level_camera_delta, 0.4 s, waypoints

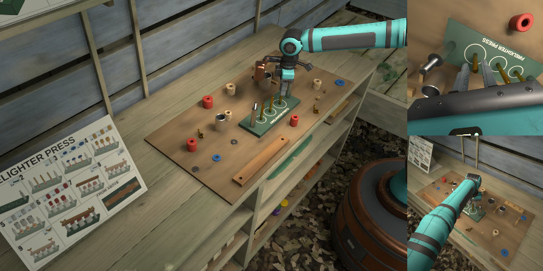R 333 855 1137, 0 100 0, -10 0 -100, 26. Camera 960, 0 70 71, 100 0 0

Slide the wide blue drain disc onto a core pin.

R513426507
